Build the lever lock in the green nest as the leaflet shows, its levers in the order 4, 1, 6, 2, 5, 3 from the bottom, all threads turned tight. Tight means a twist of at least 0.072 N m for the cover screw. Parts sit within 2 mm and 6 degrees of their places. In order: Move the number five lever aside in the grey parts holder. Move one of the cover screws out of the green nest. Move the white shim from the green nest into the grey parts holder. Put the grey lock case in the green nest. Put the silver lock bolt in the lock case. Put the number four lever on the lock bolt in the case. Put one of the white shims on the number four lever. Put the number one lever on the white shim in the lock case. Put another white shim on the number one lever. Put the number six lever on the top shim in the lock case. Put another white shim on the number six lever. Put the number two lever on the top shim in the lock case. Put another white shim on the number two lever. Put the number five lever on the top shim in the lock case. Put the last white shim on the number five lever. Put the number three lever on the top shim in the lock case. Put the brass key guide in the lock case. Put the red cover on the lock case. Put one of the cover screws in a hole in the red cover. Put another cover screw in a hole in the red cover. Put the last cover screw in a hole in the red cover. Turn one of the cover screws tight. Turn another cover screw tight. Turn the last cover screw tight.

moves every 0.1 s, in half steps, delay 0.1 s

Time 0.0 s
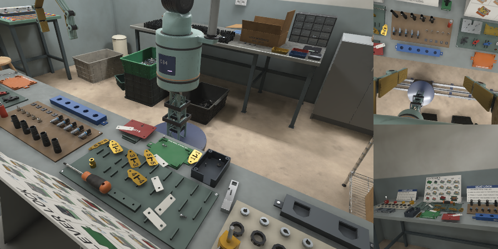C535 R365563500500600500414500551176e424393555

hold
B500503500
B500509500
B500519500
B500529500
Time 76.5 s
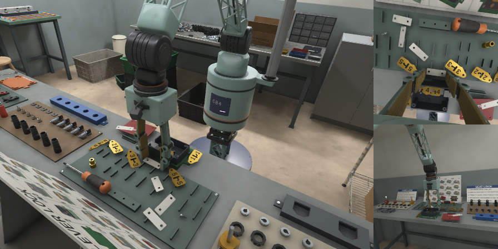C535 R477625386500600500415500553068e514457460

hold
hold
R500500500500500500495
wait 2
R500484500
R502468502
R507458509
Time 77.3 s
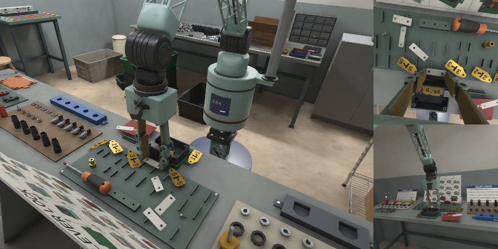C535 R477625386500600500415500553065e514456460

R517460516
R535466533
R550476549
R548488547
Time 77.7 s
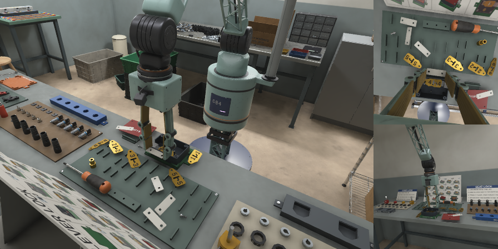C535 R482616391500600499415500553065e520447469

R537500536
R520512520
R507516507502502498500
R500512500
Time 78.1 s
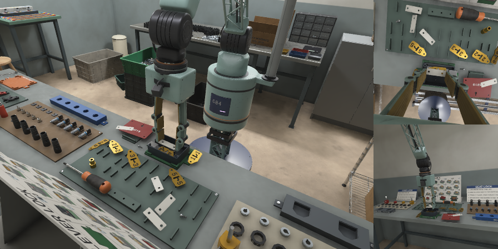C535 R489616398500600499415500553065e523445470

hold
hold
hold
R500508502502498498500
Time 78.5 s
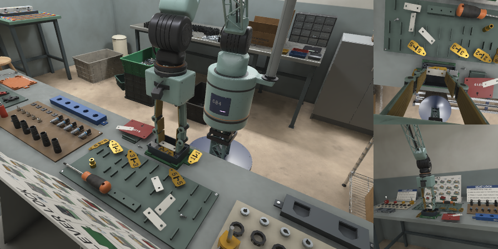C535 R488617398500600499415500553065e522445470

R500514500504498496500
R498518500504500496500
R500516500
R500512500
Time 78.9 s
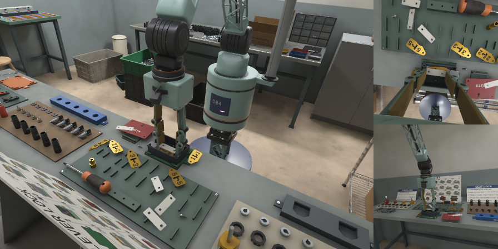C535 R488620398502600502415501553065e520448467

R500510500
R500506500
R500504500
hold
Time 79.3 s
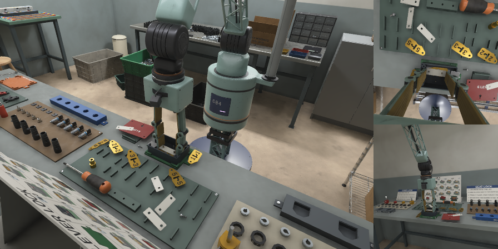C535 R488621398502600502415501553065e520448467

hold
R500502500502500500510
R500502500502500500503
hold
hold
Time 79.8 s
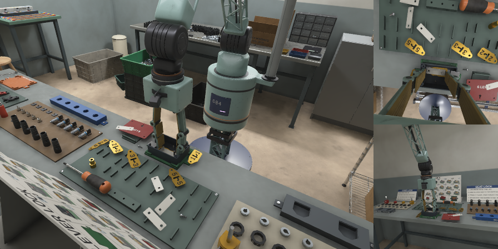C535 R488622398502600502415501553074e520449466

hold
hold
hold
hold
R502486500
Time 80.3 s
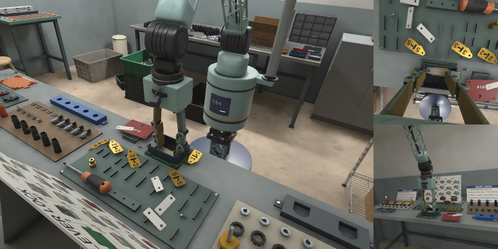C535 R488622398502600502415501553068e520449466

R504472500500504502512
R510468499498520502500
R518478496498536502500
R527490495500550502500
